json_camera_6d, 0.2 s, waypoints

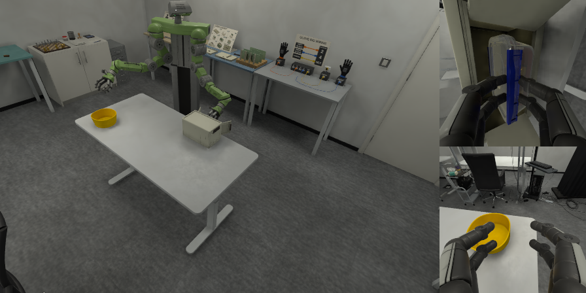R -975 -472 1975, -43 87 -25, -89 -34 31, 60, tips 18 -38 146, 18 38 146, -18 38 146, -18 -37 146. L -83 -201 1961, -54 81 -24, 23 41 88, 12, tips 18 13 146, 18 -15 146, -18 -15 146, -18 14 145. Base. Camera 1202, 6 -76 -64
{"right": {"position": [-0.975, -0.472, 1.975], "rotation": [-0.186, -0.351, -0.917, -0.885, -0.345, 0.312], "gripper": 0.060, "thumb": [0.018, -0.038, 0.146], "index": [0.018, 0.038, 0.146], "middle": [-0.018, 0.038, 0.146], "ring": [-0.018, -0.037, 0.146]}, "left": {"position": [-0.083, -0.201, 1.961], "rotation": [-0.811, -0.417, 0.411, 0.234, 0.412, 0.881], "gripper": 0.012, "thumb": [0.018, 0.013, 0.146], "index": [0.018, -0.015, 0.146], "middle": [-0.018, -0.015, 0.146], "ring": [-0.018, 0.014, 0.145]}, "base": [0.000, 0.000, 0.000]}

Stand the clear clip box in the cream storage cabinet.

{"right": {"position": [-0.976, -0.472, 1.975], "rotation": [-0.187, -0.352, -0.917, -0.885, -0.344, 0.313], "gripper": 0.060, "thumb": [0.018, -0.038, 0.146], "index": [0.018, 0.038, 0.146], "middle": [-0.018, 0.038, 0.146], "ring": [-0.018, -0.038, 0.146]}, "left": {"position": [-0.089, -0.194, 1.956], "rotation": [-0.814, -0.413, 0.408, 0.293, 0.313, 0.903], "gripper": 0.000, "thumb": [0.018, 0.010, 0.144], "index": [0.018, -0.009, 0.143], "middle": [-0.018, -0.009, 0.143], "ring": [-0.018, 0.009, 0.144]}, "base": [0.000, 0.000, 0.000]}
